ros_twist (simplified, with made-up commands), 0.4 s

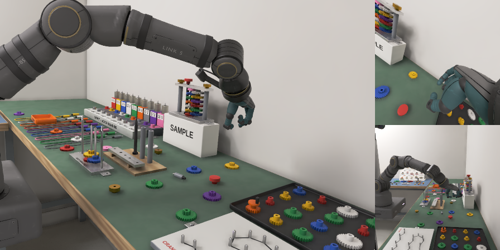R 619 -177 157, 5 27 -96, 100 1 6, 12, tips 14 22 90, 14 57 92, 6 37 62. Base. Camera 26 -716 333, 61 76 -22, 79 -62 7

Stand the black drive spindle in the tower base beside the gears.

twist: {linear: {x: 0.000, y: 0.001, z: 0.000}, angular: {x: 0.00, y: 0.00, z: 0.00}}
gripper: {position: 0.013}
thumb: {thumb_x: 0.000, thumb_y: 0.000, thumb_z: 0.000}
index: {index_x: 0.000, index_y: 0.000, index_z: 0.000}
middle: {middle_x: 0.000, middle_y: 0.000, middle_z: 0.000}
cmd_vel: {linear: {x: -0.095, y: 0.297}, angular: {z: -0.001}}
